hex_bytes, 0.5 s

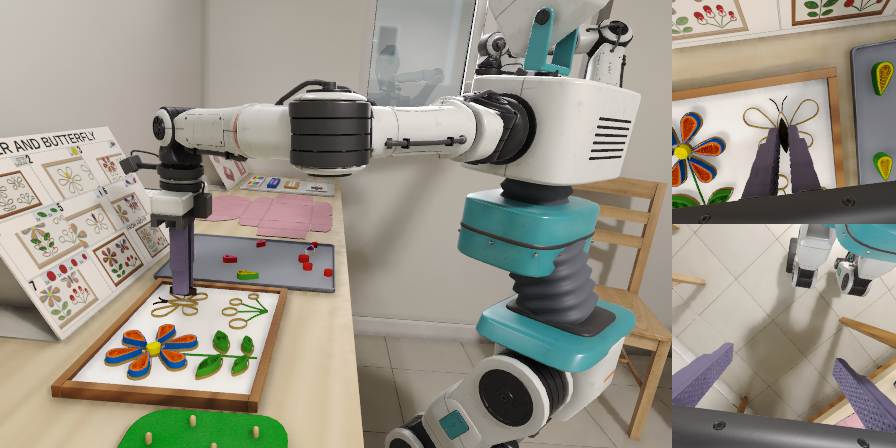R 386 96 1170, 0 100 0, -76 0 -66, 128. L -231 323 663, 0 100 0, 1 0 100, 12. Base. Camera 370, 3 28 96, 100 -9 0

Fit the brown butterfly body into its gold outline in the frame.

8008008008008008000008047EE8A0800800800EFC800800800
